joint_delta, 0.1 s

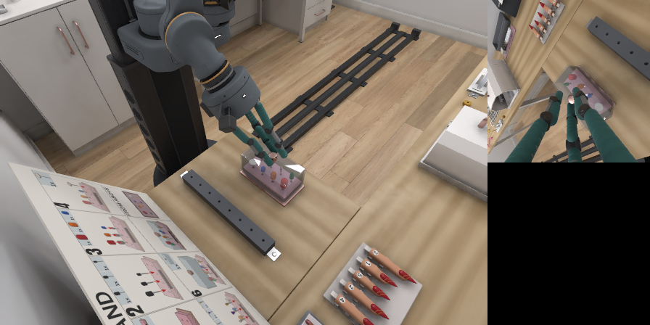R joints -33 81 31 120 52 42 72, 553 -87 103, 49 23 -84, -2 -96 -28, 26. Torso joints 713. Base. Camera 805 -410 577, -46 42 -78, 71 70 -4

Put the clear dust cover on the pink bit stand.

R498502501501502499497514
